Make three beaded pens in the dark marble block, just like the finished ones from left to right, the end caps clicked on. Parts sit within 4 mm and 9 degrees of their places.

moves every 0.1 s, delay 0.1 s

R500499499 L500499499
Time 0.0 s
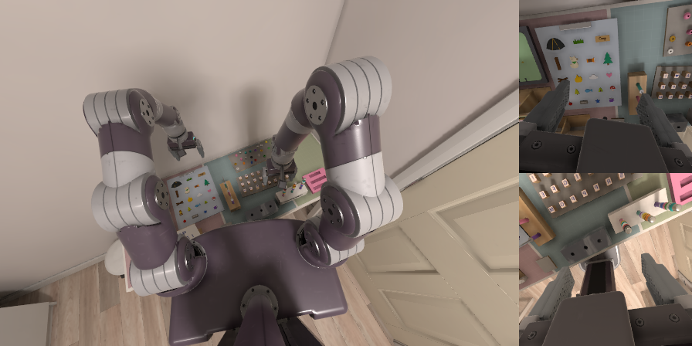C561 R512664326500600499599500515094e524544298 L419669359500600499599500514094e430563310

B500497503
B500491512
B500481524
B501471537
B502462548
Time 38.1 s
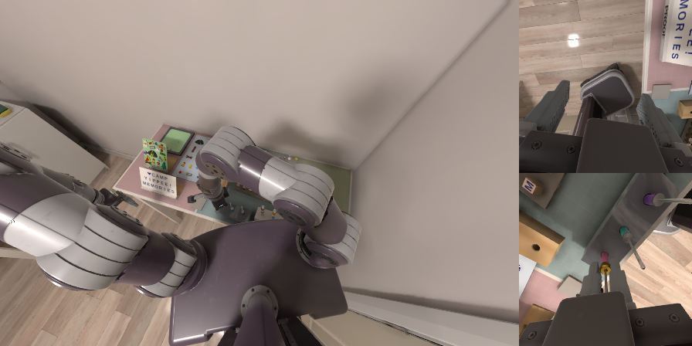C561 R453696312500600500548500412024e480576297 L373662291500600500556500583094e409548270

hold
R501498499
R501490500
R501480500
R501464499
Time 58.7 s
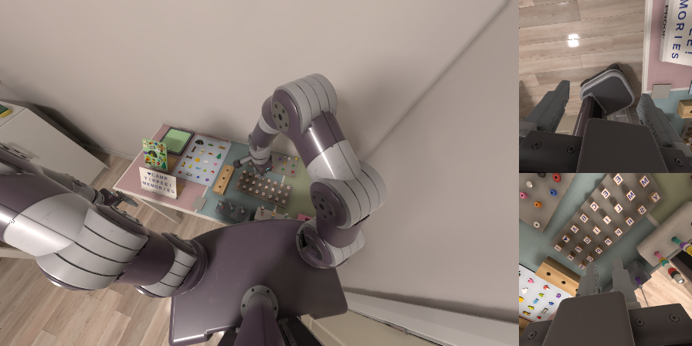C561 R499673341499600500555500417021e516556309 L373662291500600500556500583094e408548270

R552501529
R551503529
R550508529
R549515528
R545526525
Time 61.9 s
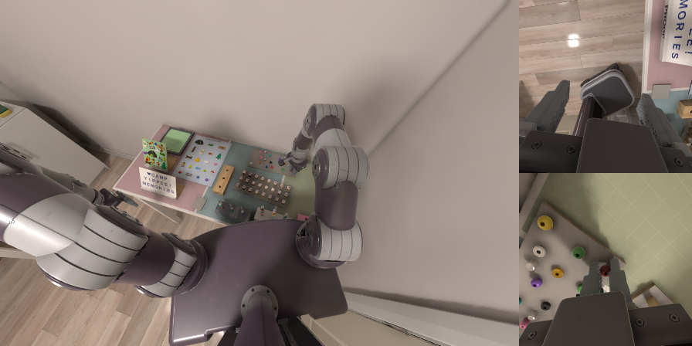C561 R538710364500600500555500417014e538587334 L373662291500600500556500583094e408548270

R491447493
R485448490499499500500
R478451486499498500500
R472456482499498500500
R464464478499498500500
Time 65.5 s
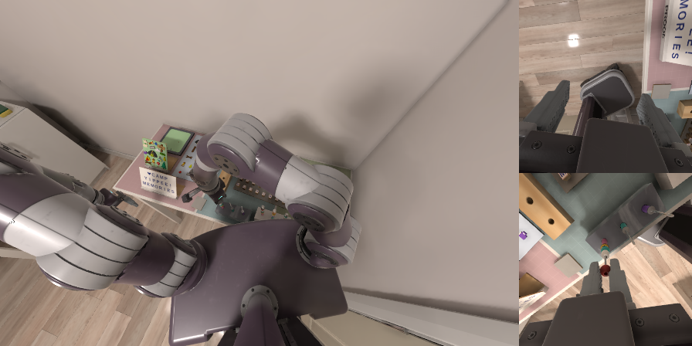C561 R452680312500600500569500427014e487565293 L373662291500600500556500583094e409548270

hold
R501499499
hold
R501502499
R501512500
R501519500
R501515500
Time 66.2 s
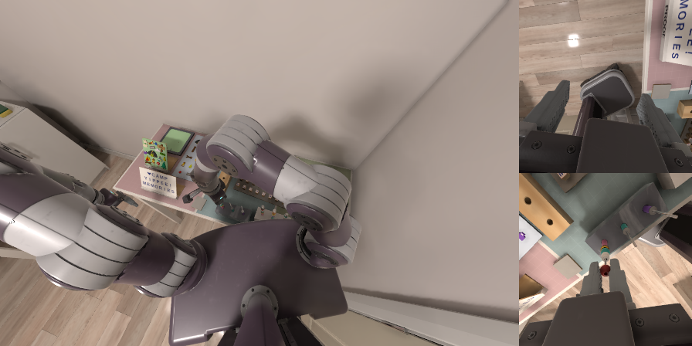C561 R452683312501600500569500427014e484568294 L373662291500600500556500583094e409548271

R501506499500500501510
R501501499500500501507
hold
hold
R501496500
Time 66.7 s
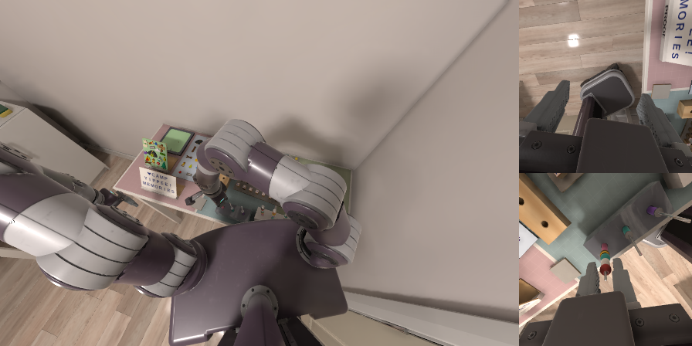C561 R452686312500600500569500427021e484569295 L373662291500600500556500583094e409548270

R502489500
R505479504500499500500
R512469513500498500500
R521467523500497499500
R530477533500495499500
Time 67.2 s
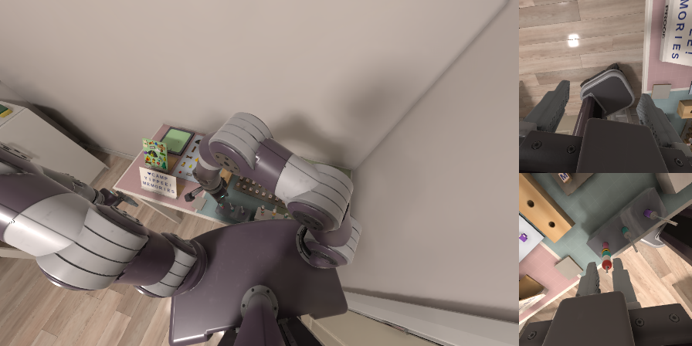C561 R454679314499600500570500428021e489564294 L373662291500600500556500583094e409548271

R536490540500494499500
R538497543500494499500
R538499543501494499500
R538499543501494499500
R539500543501494499500
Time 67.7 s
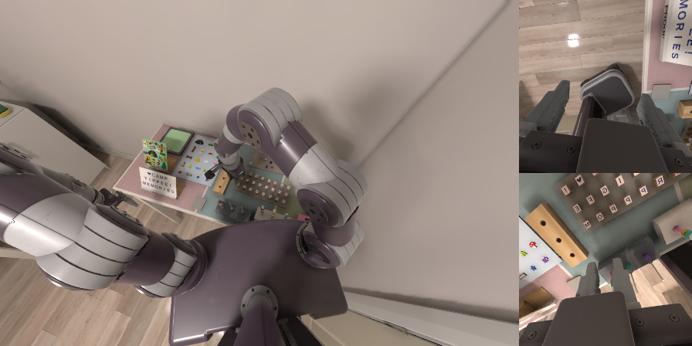C561 R472673336500600500577500436021e502560306 L373662291500600500556500583094e409548270

R539500543501493499500
R539500543501493500500
R539501543500494500500
R538505543501494499500
R538511542501494499500
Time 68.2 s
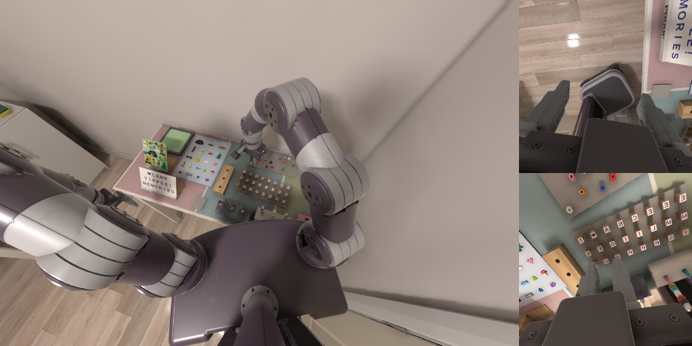C561 R491673358499600499584500445021e513564319 L373662291500600500556500583094e408548270

R536518540501494499500
R533528535501495499500
R528537530501495499500
R521545523
R515549516501498500500
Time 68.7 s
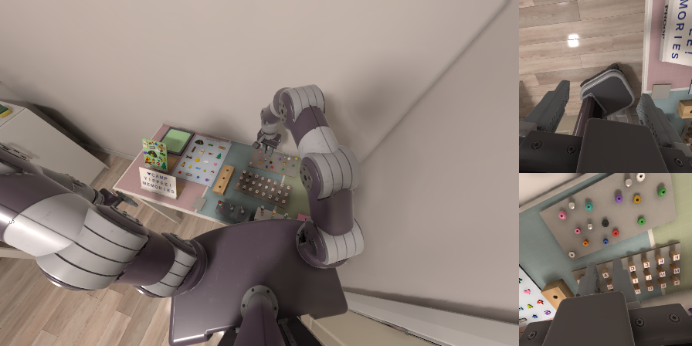C561 R505684375500600499588500453021e519576330 L373662291500600500556500583094e408548270

R510546510501498500500
R506538504
R503527501
R501516500
R501507499
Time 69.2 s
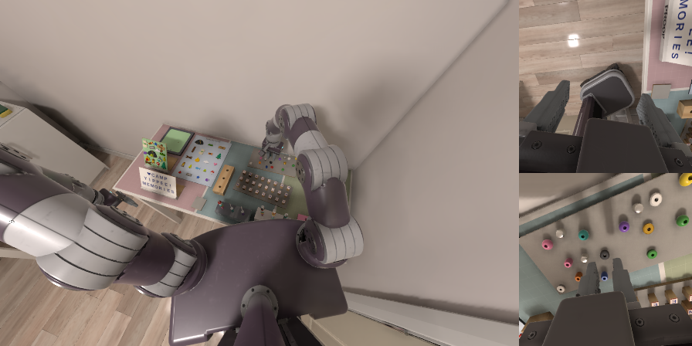C561 R510706380500600499590500455021e521596337 L373662290500600500556500583094e408548270

hold
hold
hold
R500507500
R500514500
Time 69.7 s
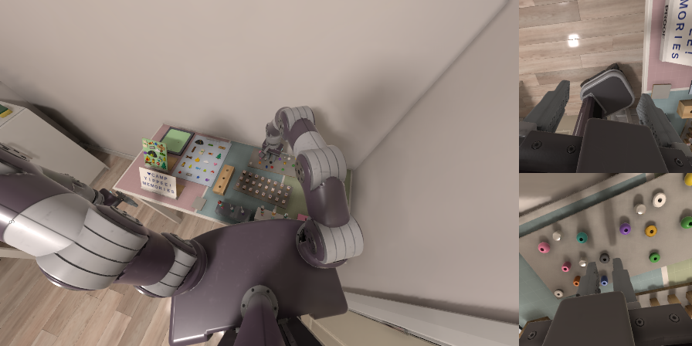C561 R510708381500600500590500455021e520597337 L373662291500600500556500583094e408548270

R500518499
R500515500
R501510499
R501505499
hold
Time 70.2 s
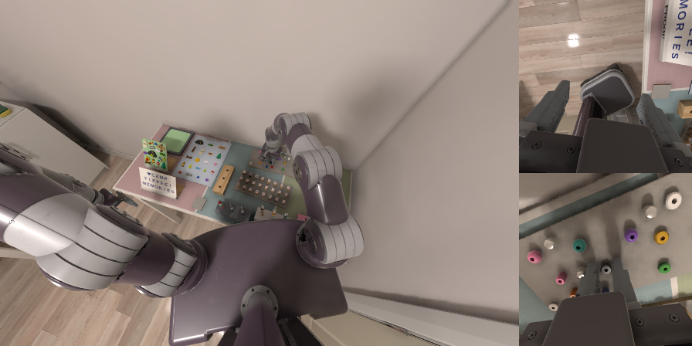C561 R510715381500600500590500455021e520603338 L373662290500600500556500583094e408548270

hold
R501499499500500500479
hold
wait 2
R501498499
R501491499
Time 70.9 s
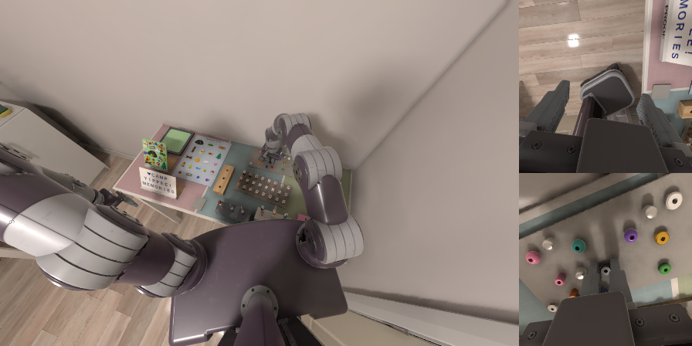C561 R510715381500600500590500455015e520603338 L373662291500600500556500583094e408548270

R500481499
R499465498
R497453495
R494446491500501500500
R490447486
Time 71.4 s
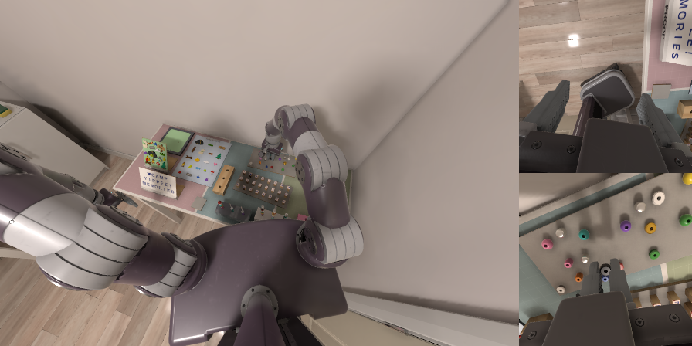C561 R509702380500600500590500455015e520592336 L373662290500600500556500583094e408548270

R484451479499501500500
R478456473499502500500
R473464467499503500500
R470471463499503500500
R467480459499503501500
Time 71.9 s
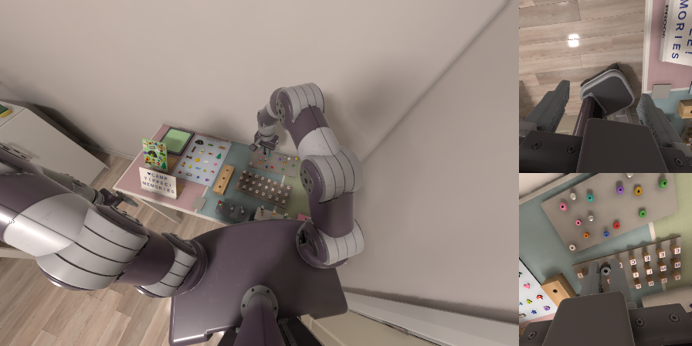C561 R498677367501600501588500452015e514567321 L373662291500600500556500583094e408548270

R465487457499503501500
R464493456499503501500
R464497456499503501500
R464499456499503501500
R464500456499503501500
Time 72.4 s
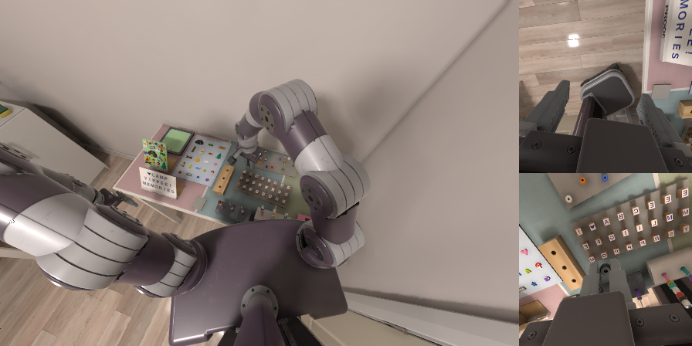C561 R480673345500600501585500448015e504561309 L373662291500600500556500583094e409548270

R463500456500503501500
R464500455500503501500
R464499455499503501500
R465499456499503501500
R469500461499503501500
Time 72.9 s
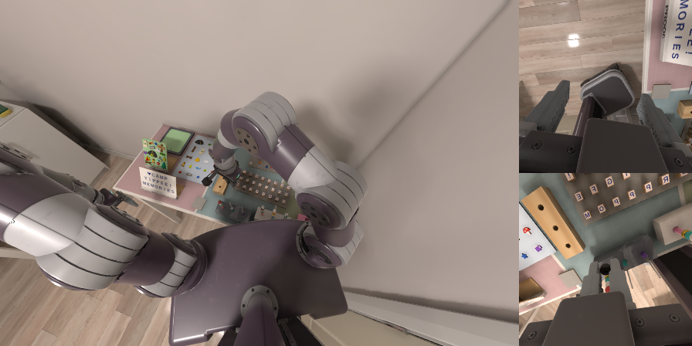C561 R464673325501600501583500444015e496560299 L373662291500600500556500583094e409548270

R474501468
R483505479499502501500
R492508489
R498506496
hold
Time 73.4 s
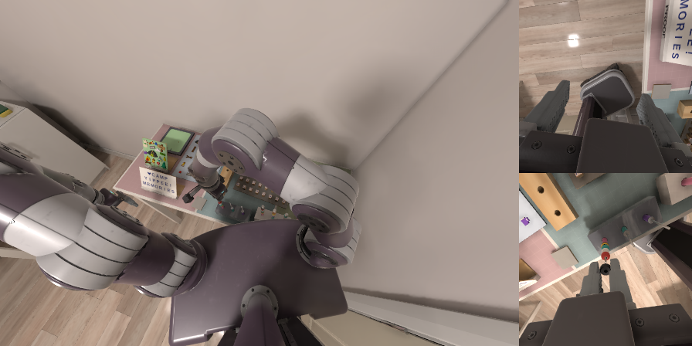C561 R453675312500600500580500440015e489562292 L373662291500600500556500583094e409548271

hold
hold
R501500499
R501502498
R500504498
R500505499
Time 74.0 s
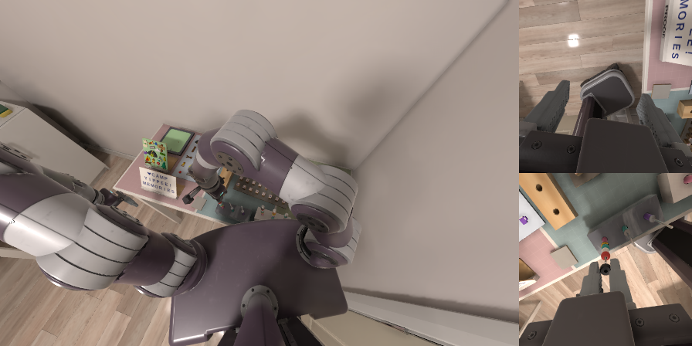C561 R452676312500600500580500440015e488562292 L373662291500600500556500583094e409548270

R501505499
R501505499
R501505499
R501505500
R501505500
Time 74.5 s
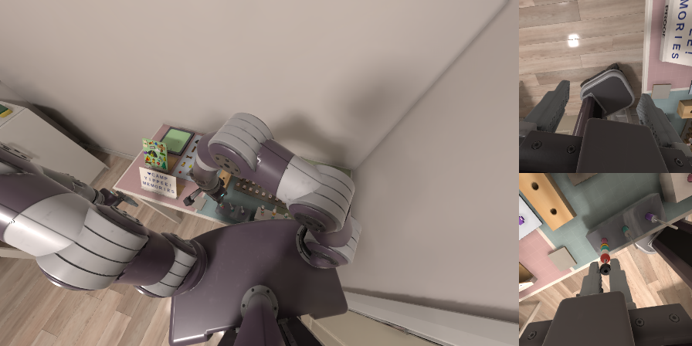C561 R452679311500600500580500440015e487564293 L373662291500600500556500583094e409548270

hold
R501501499
hold
hold
R501503500
R502506500
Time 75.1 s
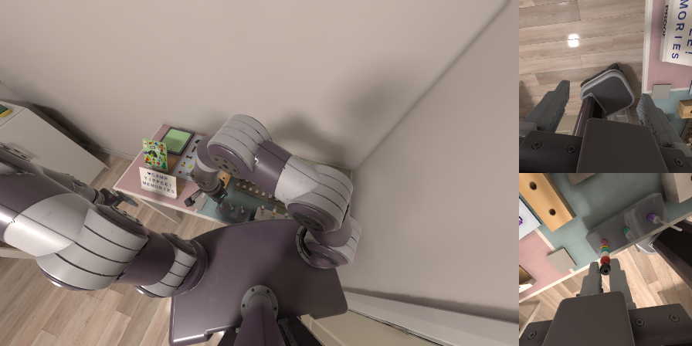C561 R452680311500600500580500441015e486565293 L373662291500600500556500583094e409548270

R502506500
R501504500500500500510
R501502500500500500507
hold
hold
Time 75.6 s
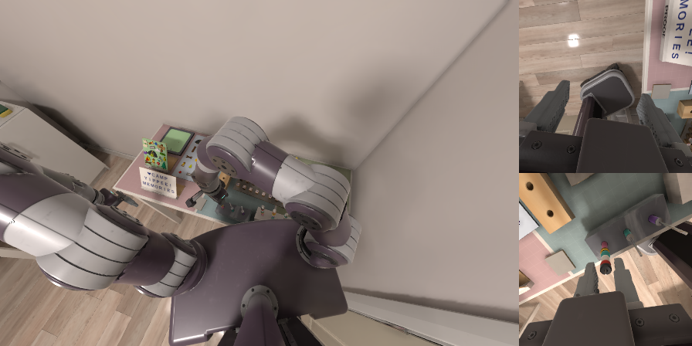C561 R452683312500600500580499441025e485567294 L373662291500600500556500583094e409548270

R501498499
R502490500
R504480504501500500500
R512475518502500499500
R521475533503500498496
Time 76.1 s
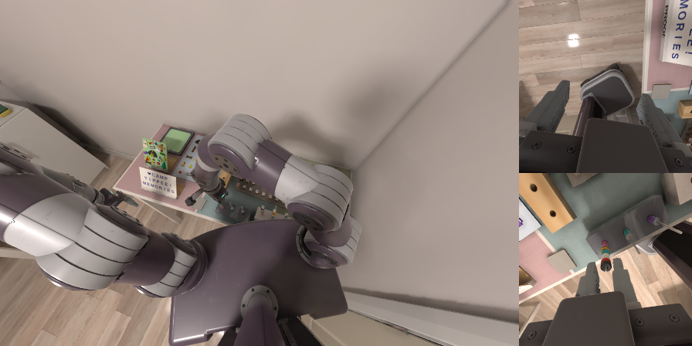C561 R453679312500600500580500441022e487564293 L373662291500600500556500583094e409548270

R528484545503500497500
R531493551504500497500
R533499553505500496500
R532499553505500496500
R533499552505500496500
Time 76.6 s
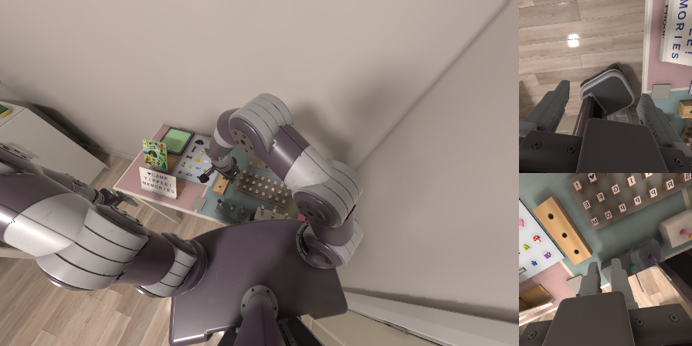C561 R467673337505600507581500441018e497562305 L373662291500600500556500583094e409548270

R533499552505500496500
R533500552505500497500
R533499553505500497500
R533499553505500496500
R533501553506500496500
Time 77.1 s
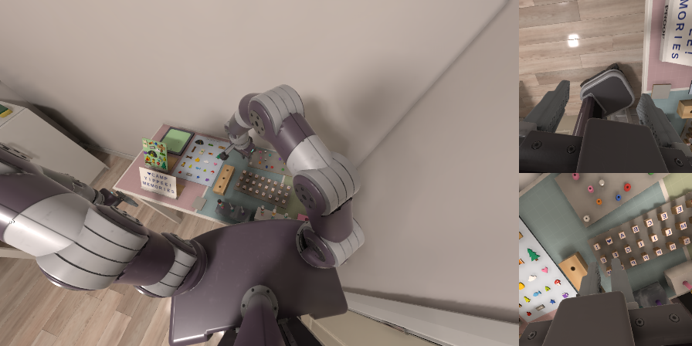C561 R483672364510599513581500441018e505567317 L373662291500600500556500583094e409548270

R533506551506500496500
R532512550505500497500
R530522547505500497500
R527532542504500497500
R521542533504500498500
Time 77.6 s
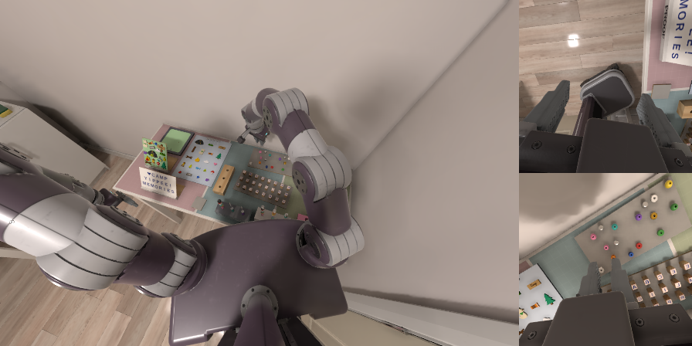C561 R498679390516597520581499441018e511582330 L373662291500600500556500583094e408548270

R516549525503500499500
R510549515503500499500
R506544508
R503532503
R502520500
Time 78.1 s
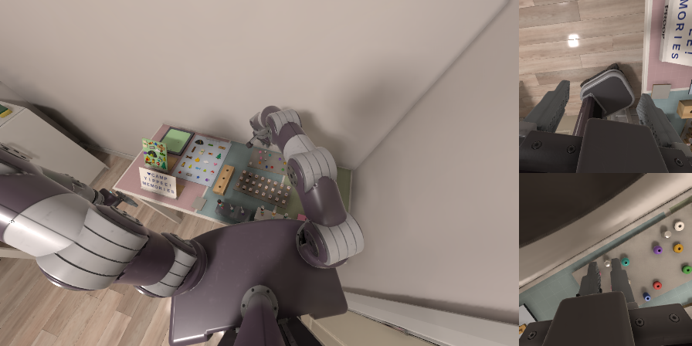C561 R504702399518596523580499440018e512603337 L373662290500600500556500583094e408548270

R501509499
R500503499
hold
hold
R501507499
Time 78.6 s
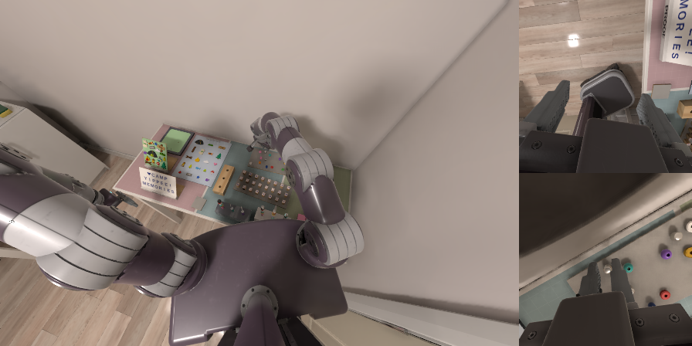C561 R504706400518596524580500440018e512605337 L373662290500600500556500583094e408548270

R501514499
R501516499
R501514499
R501510499
R501505499
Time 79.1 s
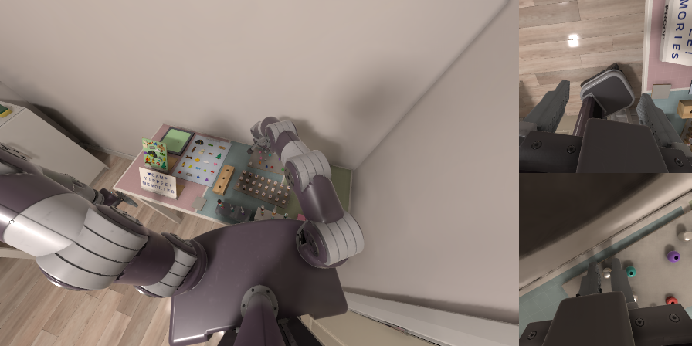C561 R504713399518596524580500441018e511612337 L373662290500600500556500583094e408548270

hold
hold
hold
R501499499500500500482
hold
hold
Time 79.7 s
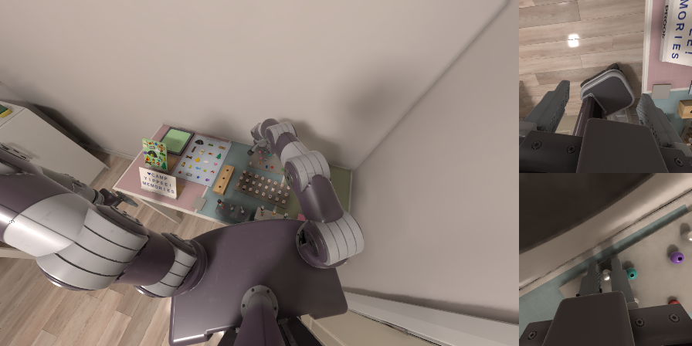C561 R504714400518596524580500441014e511612337 L373662290500600500556500583094e408548270

hold
R501494499
R501485499
R500470498
R498454496
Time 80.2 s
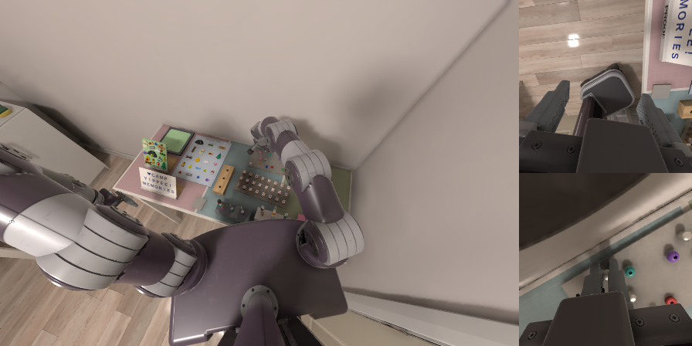C561 R504710399518595524580500441012e512610337 L373662290500600500556500583094e408548270

R495444491
R492442484
R488447476
R483453468
R478462460
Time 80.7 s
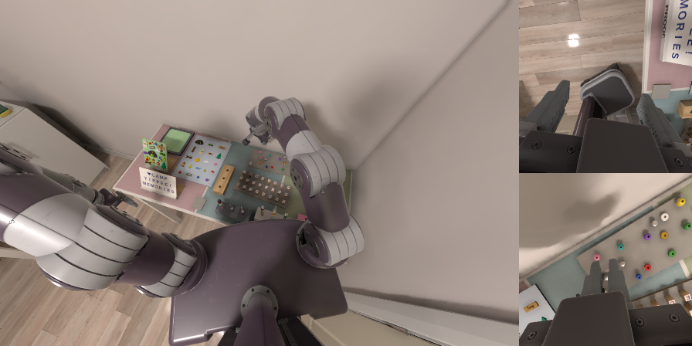C561 R498681390517595525581501441012e509580328 L373662290500600500556500583094e408548270

R474470454
R472480451
R471488448
R470495447
R470498447
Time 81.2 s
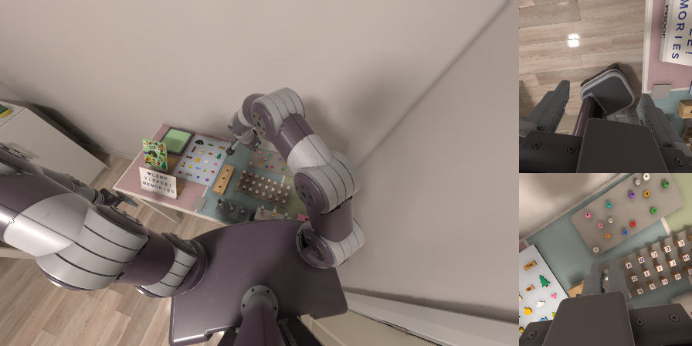C561 R484672366518595525580500441012e502567313 L373662291500600500556500583094e409548270

R470500447499500501500
R470500446
R469500446e480492474 Le501500500
R469500446
R469500447
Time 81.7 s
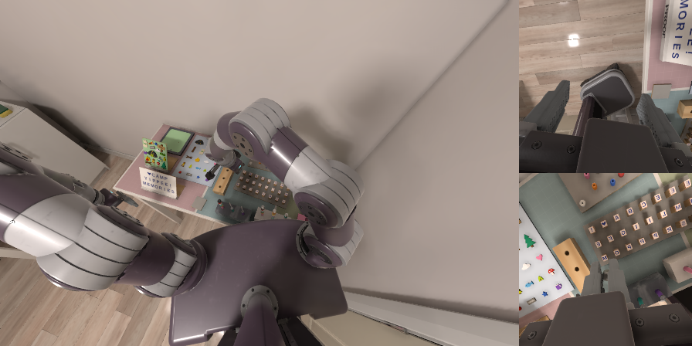C561 R470672342518595525580500441012e495564301 L373662291500600500556500583094e409548270

R470500447
R472500449
R475501454
R481503466
R489507480
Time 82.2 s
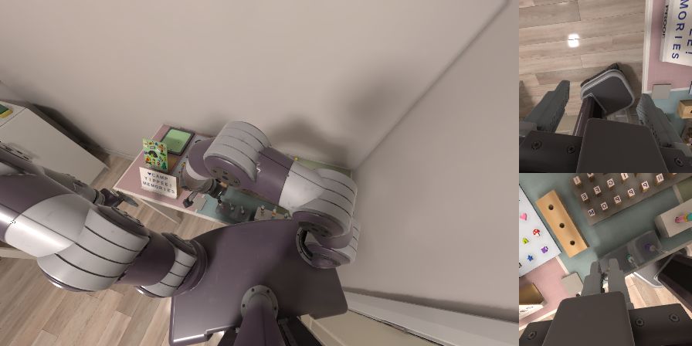C561 R456672317518595525581500441012e486563287 L373662291500600500556500583094e409548271

R496508491
hold
hold
R501499499
hold
R501500499
